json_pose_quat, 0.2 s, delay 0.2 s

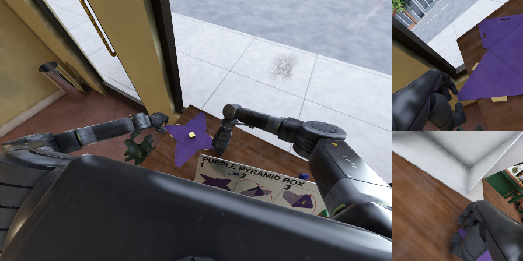R 334 -50 -5, -1 0 -100, -99 15 2, 8, tips 17 31 106, 18 63 107, 7 43 74, -10 40 66, -21 39 60. L 386 302 -10, 1 0 -100, -99 15 -1, 8, tips 17 -30 106, 18 -63 108, 6 -44 74, -10 -40 66, -22 -39 60. Base. Head 15 61. Camera 53 19 665, 46 12 -88, 25 -97 0
{"right": {"position": [0.334, -0.050, -0.005], "rotation": [0.005, 0.652, -0.758, -0.006], "gripper": 0.008, "thumb": [0.017, 0.031, 0.106], "index": [0.018, 0.063, 0.107], "middle": [0.007, 0.043, 0.074], "ring": [-0.010, 0.040, 0.066], "little": [-0.021, 0.039, 0.060]}, "left": {"position": [0.386, 0.302, -0.010], "rotation": [0.005, -0.652, 0.758, -0.004], "gripper": 0.008, "thumb": [0.017, -0.030, 0.106], "index": [0.018, -0.063, 0.108], "middle": [0.006, -0.044, 0.074], "ring": [-0.010, -0.040, 0.066], "little": [-0.022, -0.039, 0.060]}, "base": [0.000, 0.000, 0.000], "head": [0.256, 1.070]}

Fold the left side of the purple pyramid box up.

{"right": {"position": [0.333, -0.049, -0.009], "gripper": 0.009, "thumb": [0.018, 0.030, 0.107], "index": [0.017, 0.063, 0.109], "middle": [0.006, 0.043, 0.073], "ring": [-0.010, 0.040, 0.067], "little": [-0.021, 0.039, 0.059]}, "left": {"position": [0.387, 0.299, -0.008], "gripper": 0.009, "little": [-0.021, -0.039, 0.060]}}
